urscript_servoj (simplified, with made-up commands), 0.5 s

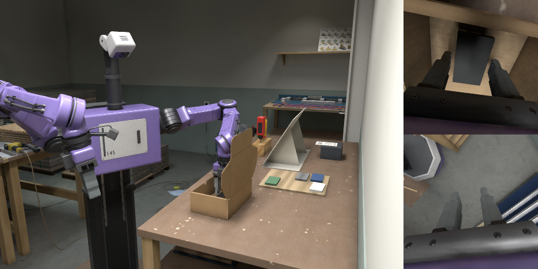R joints 143 39 38 84 110 95 -92, 554 -261 242, 1 17 -98, 100 -7 0, 34. L joints 131 78 39 128 62 92 135, 395 315 31, 0 0 -100, 90 44 0, 63. Torso joints 731. Base. Camera 1372 -485 574, -80 56 -23, 58 82 -1
right: servoj([2.4990, 0.6757, 0.6575, 1.4596, 1.9216, 1.6627, -1.6040])
right: rq_move(164)
left: servoj([2.2848, 1.3701, 0.6724, 2.2302, 1.0754, 1.5977, 2.3543])
left: rq_move(84)
set_torso([0.731])
set_base([0.000, 0.000, 0.0000])

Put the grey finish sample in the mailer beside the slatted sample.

right: servoj([2.5007, 0.6749, 0.6581, 1.4617, 1.9215, 1.6628, -1.6014])
left: servoj([2.5989, 1.5906, 0.7437, 2.2714, 0.9142, 2.1602, 1.8438])
set_base([0.000, 0.000, 0.0002])
